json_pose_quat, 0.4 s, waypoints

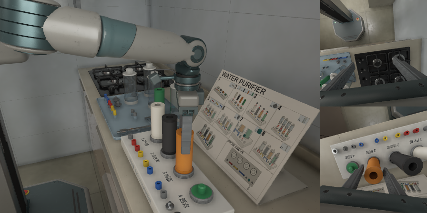R 530 -641 150, -1 0 -100, 38 92 0, 64. L 381 414 452, 0 0 -100, 0 100 0, 128. Base. Camera 239 -1180 532, 34 85 -40, 93 -38 -1
{"right": {"position": [0.530, -0.641, 0.150], "rotation": [0.002, -0.195, -0.981, 0.001], "gripper": 0.064}, "left": {"position": [0.381, 0.414, 0.452], "rotation": [0.001, 0.001, -1.000, -0.001], "gripper": 0.128}, "base": [0.000, 0.000, 0.000]}

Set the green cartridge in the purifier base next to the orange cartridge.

{"right": {"position": [0.534, -0.627, 0.211], "rotation": [0.002, -0.197, -0.980, 0.001]}, "left": {"rotation": [0.000, 0.001, -1.000, 0.000]}}
